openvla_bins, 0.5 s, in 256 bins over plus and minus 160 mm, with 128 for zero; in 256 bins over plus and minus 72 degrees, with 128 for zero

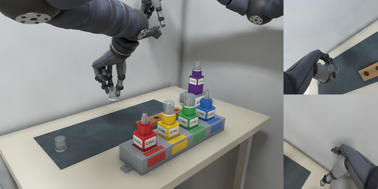R 35 -270 920, 0 94 34, -70 -25 67, 96, tips 15 -12 123, 21 106 124, 4 106 125, -13 107 122, -28 104 102. L -85 -14 728, -1 94 35, 70 26 -67, 23, tips 15 -27 124, 24 -65 125, 6 -65 125, -10 -40 58, -21 -40 53. Camera 374, 0 -94 -34

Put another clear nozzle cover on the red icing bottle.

128 128 128 128 128 128 255 128 128 128 128 128 128 128 128 128 128 128 128 128 128 128 177 131 43 128 128 128 21 128 128 128 128 128 128 128 128 128 128 127 127 128 127 127
